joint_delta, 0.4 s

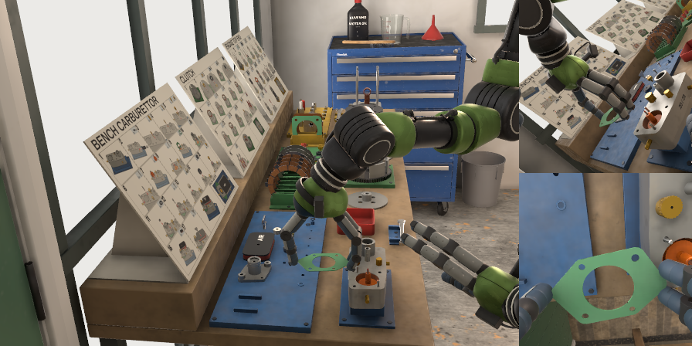R joints -32 12 89 -27 -71 -135, 535 13 100, -1 0 -100, -98 18 1, 84, tips 0 -51 145, 12 50 146, -12 50 147. L joints 31 -19 101 59 -108 -63, 380 136 163, 56 -83 6, -51 -40 -76, 126, tips 0 75 145, 12 -74 147, -12 -74 147. Torso joints 776. Base. Camera 622 869 608, 1 -93 -37, -100 1 -6

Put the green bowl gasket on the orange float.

R436419601477447550486t500503500i500497500m500498500 L499501499500500501500 B500500500
